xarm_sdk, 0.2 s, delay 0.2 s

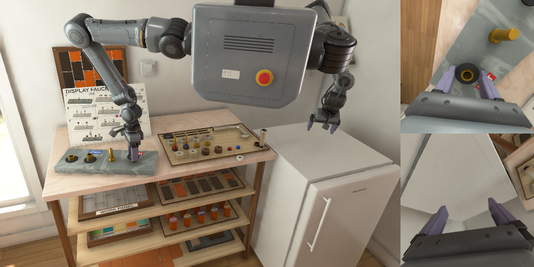R 389 -359 188, 47 0 -88, 0 100 0, 94. L 97 470 68, -4 3 -100, 77 64 0, 55. Base. Camera -861 -42 766, 86 18 -48, 23 -97 4
right.set_servo_cartesian([389.3, -358.6, 188.4, 179.8, 27.9, 179.7])
right.set_gripper_position(850)
left.set_servo_cartesian([96.5, 470.3, 68.0, -179.7, -2.8, 130.1])
left.set_gripper_position(495)
base.move(0.0, 0.0, 0.0)

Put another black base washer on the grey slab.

right.set_servo_cartesian([389.4, -358.7, 188.5, 179.8, 27.9, 179.7])
left.set_servo_cartesian([96.0, 470.8, 59.8, -179.7, 0.0, 130.1])
left.set_gripper_position(405)
base.move(0.0, 0.1, 0.0)
